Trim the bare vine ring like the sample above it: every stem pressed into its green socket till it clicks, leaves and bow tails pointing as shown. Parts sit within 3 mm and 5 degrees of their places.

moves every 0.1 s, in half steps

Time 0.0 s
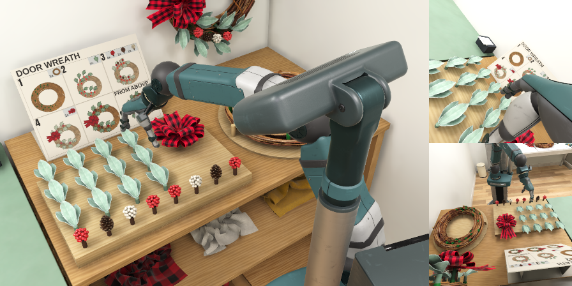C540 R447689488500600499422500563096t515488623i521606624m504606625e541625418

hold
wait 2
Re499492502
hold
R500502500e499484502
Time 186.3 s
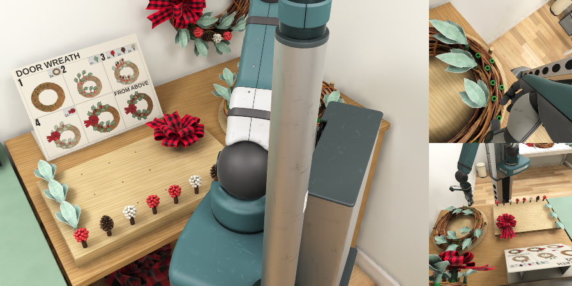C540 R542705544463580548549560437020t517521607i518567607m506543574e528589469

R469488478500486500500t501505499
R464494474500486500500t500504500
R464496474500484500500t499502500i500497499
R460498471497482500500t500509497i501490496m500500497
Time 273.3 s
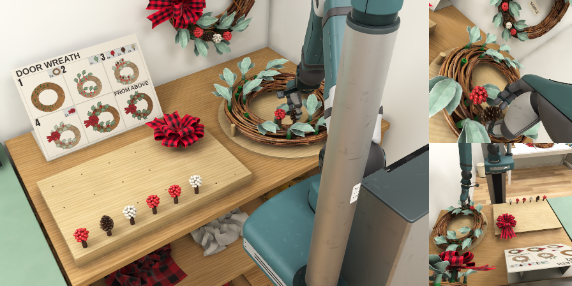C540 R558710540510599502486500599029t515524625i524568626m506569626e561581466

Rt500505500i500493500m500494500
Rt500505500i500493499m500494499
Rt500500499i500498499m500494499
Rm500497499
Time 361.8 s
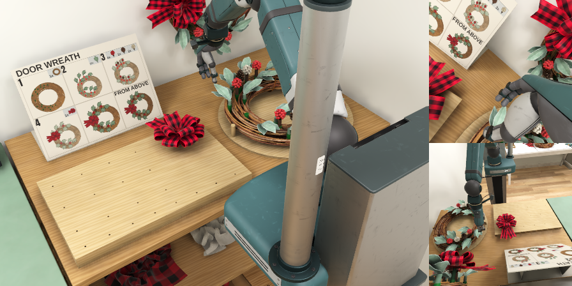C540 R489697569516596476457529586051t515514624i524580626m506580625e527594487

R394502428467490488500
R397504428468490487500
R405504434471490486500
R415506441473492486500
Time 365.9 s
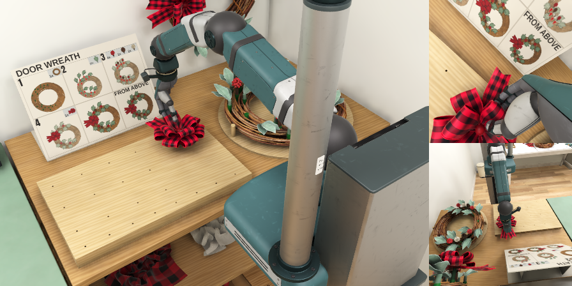C540 R461719545533580450456560567024t515524624i524561626m506565625e505619489

Rt500505500i500493500m500495500
Rt500500499i499498499m501495500
Rm501495500
Rm500495500
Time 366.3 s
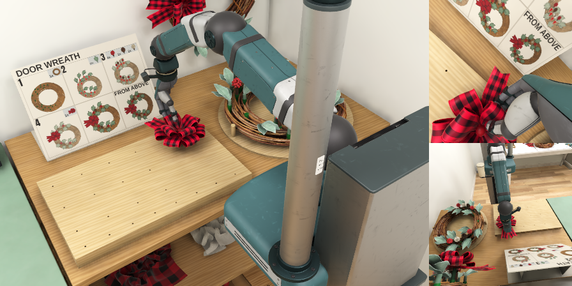C540 R461719545533580450456560567021t515524624i524559626m507559626e505619489

Rm500494500
Rt500500501m500497500
Rt500505500i500498500m500499499
Rt501510499i500496499m499498498
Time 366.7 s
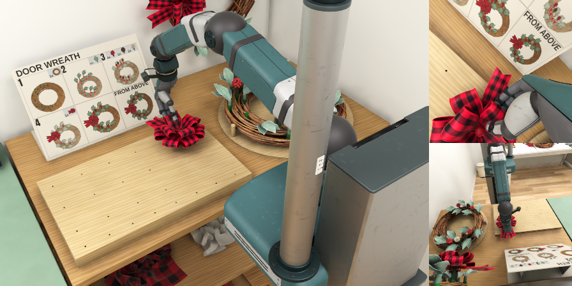C540 R461719545533580450456560567020t515523624i524559625m507557626e505619489

hold
Rt501510498i499494498m500495498
Rm500494498
Rt500509498
hold
R500496500
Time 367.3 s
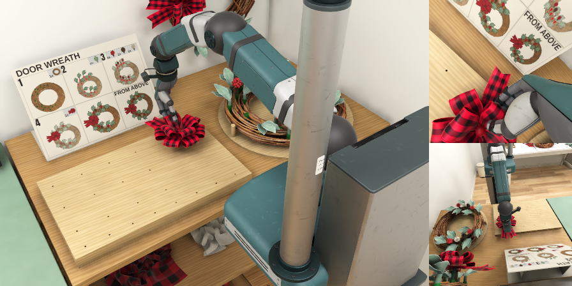C540 R461719545533580450456560567018t515525624i524558625m507557626e505619489

R500482500
R499466502
R500460500
R500458500
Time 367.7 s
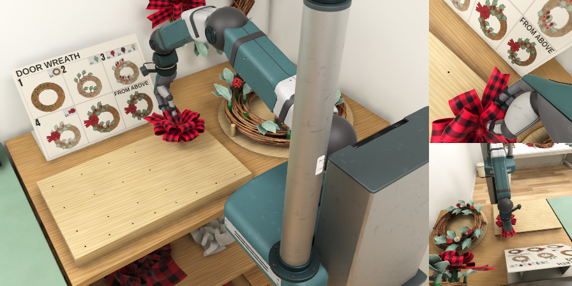C540 R461713545533580450456560567018t515525624i524558625m507557626e506616488

R500452500
R502442501500498500500
R512434501498488499500
R526432504498474499500
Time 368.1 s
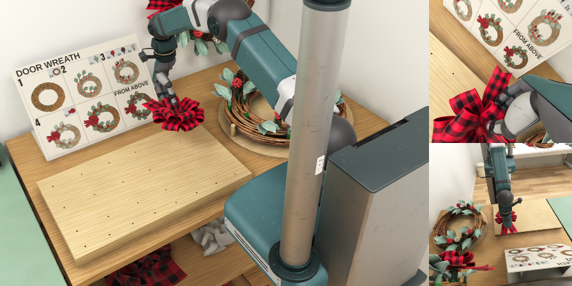C540 R462703545534580450455560566017t515524624i524557625m506557626e508609486

R547454507500458500500
R564478507500442500500
R582492510498426499500
R595498509498414499500
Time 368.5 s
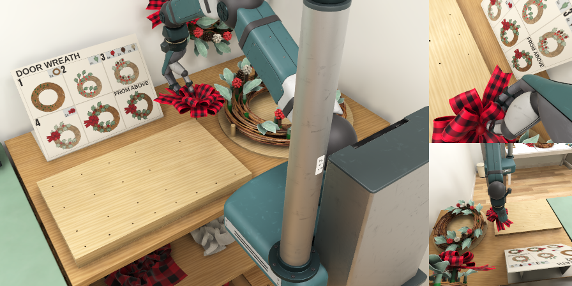C540 R476694548552580470431560540017t515524624i524557625m506557626e514601485

R602500509500410500500
R602498509500410500500
R599498510498412499500
R595500509498418499500
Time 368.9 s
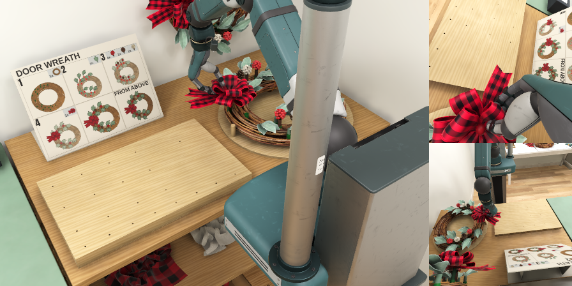C540 R499694551559580509421560488017t515524624i524557625m506557626e523592483

R577500506500434500500
R556502504500450500500
R539510504498466499500
R526516504498478499500
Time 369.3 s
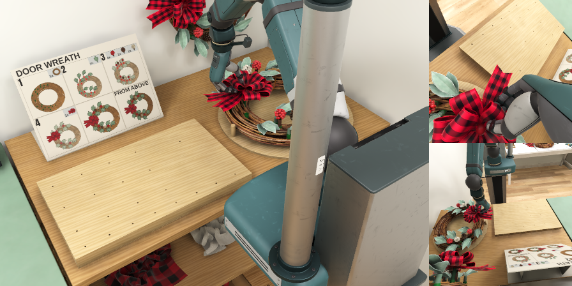C540 R512695553551580532432560458017t515524624i524557625m506557626e529588482

R513512502500488500500
R503504500500496500500
Rt501510498i499497499m500496498
R500500500
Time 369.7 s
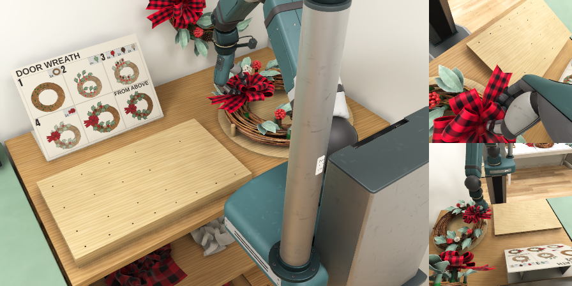C540 R514697554549580535435560454017t515524624i524557625m507557626e530588483

R500502500
R497510498500504500500
R494520498500508500500
R494522501500506500500
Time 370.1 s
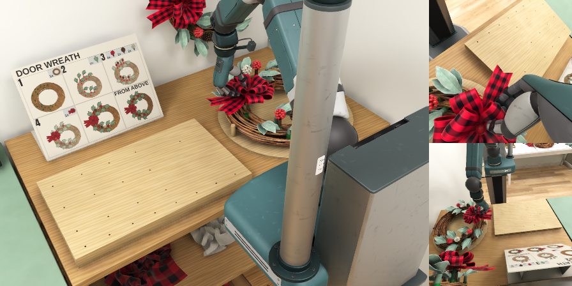C540 R513699553550580533433560456017t515524624i523557625m507557625e529589484

R497520500
R500520500
R500520497
R498518496
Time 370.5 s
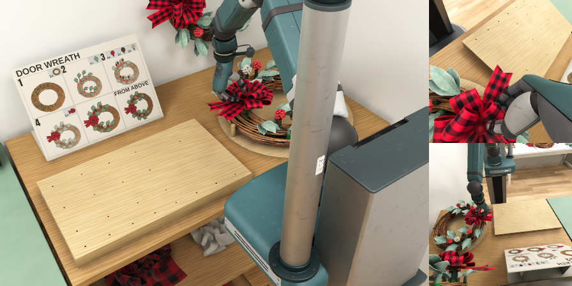C540 R513703553551580532433560457017t515524624i523557625m507557625e529591485

R498516496
R497518493
R497518493
R497518493
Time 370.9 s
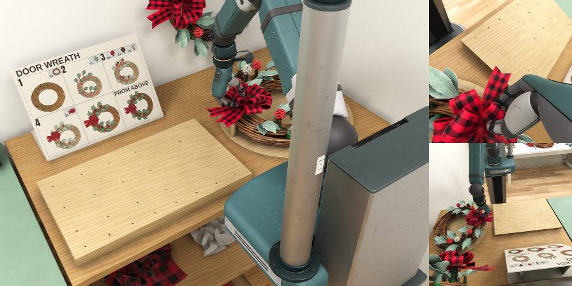C540 R513707552551580533433560457018t515524624i523558625m507557625e528593486

R496516495
R498510496
hold
R500500500
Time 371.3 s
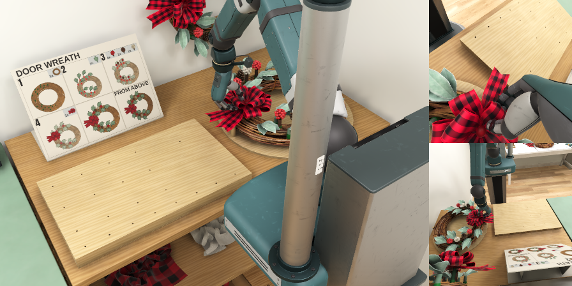C540 R512710551551580533433560457018t515525624i524558626m507557626e527594486

hold
Rt501508499i500497499m499497499
Rt500503500i500499500m500499500
Rt500499500i500501500m500501500
Rt500497500i500503500m500503500
Rt500495500i500505500m500505500
Rt500486499i500519499m500520499
Rt501489499i500516499m500517499
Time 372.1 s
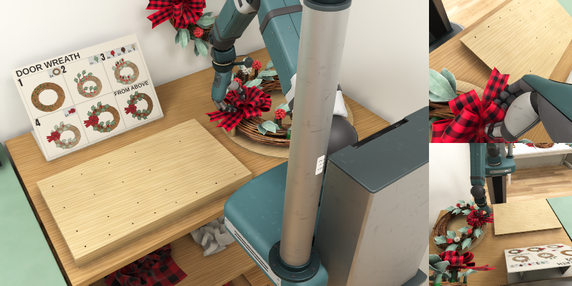C540 R512710551551580532433560457039t515516624i524570625m507570626e527594486

Rt501496500i500511500
Rt500503500
hold
Rt500503500
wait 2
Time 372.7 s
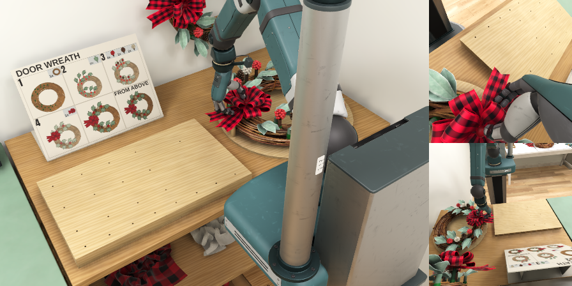C540 R512710551551580532433560457046t515516624i524577626m507577625e527594487

R494488495
R487474491
R487466491
R494460495
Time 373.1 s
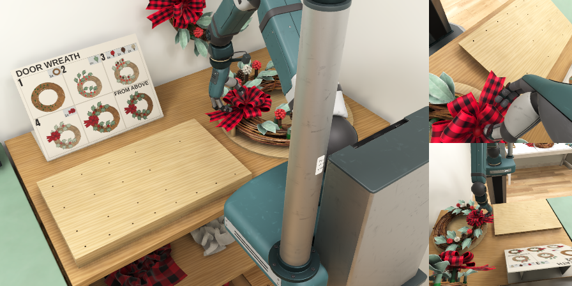C540 R510706550551580533433560457045t515517624i524577626m507577625e527591484

R498450499502506501500
R502446501503514502500
R505462504508528503500
R507482510513542507500
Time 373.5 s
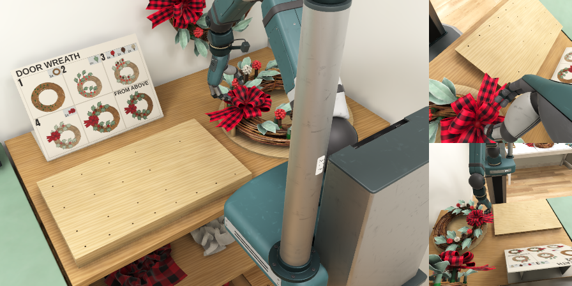C540 R510695550553580529427560467045t515517624i524577626m507577625e529586480

R511490513515556511500
R513492512517566515500
R516492512519570518500
R515492513519568521500
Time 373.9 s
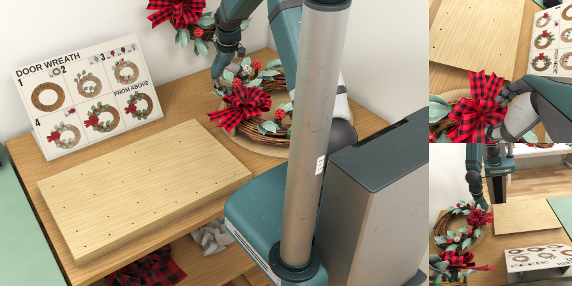C540 R513693552555583513416554512045t515517624i524577626m507577625e533582477

R517492515518568523500
R518492513517568525500
R519492511517568527500
R519490511516566529500
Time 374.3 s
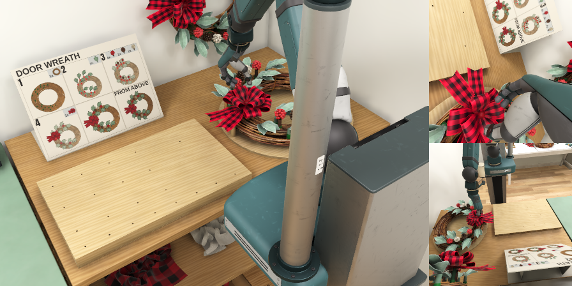C540 R517692554541591499428534561045t515517624i524577626m507577625e537578474

R519492511517564532500
R520492510517564535500
R520492507514560535500
R520494507513554534500
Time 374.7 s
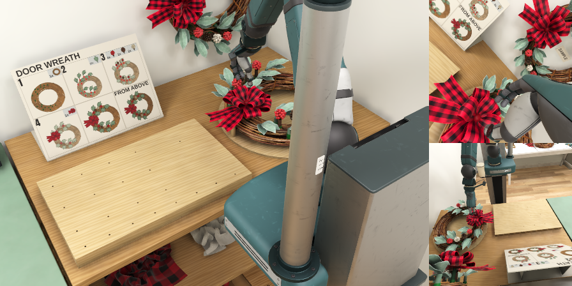C540 R520690556515599496460510591045t515517624i524577626m507577625e541575471

R515496506510540527500
R511496505507526517500
R506498502504514508500
hold
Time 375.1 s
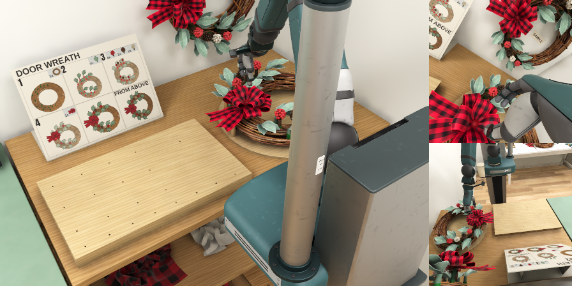C540 R521690557500600500480500598045t515517624i524577626m507577625e543574469

R500500500500500500500
hold
Ri500501500
Rt516508501i501510500m500504501
Rt540527494i502534494m500521503
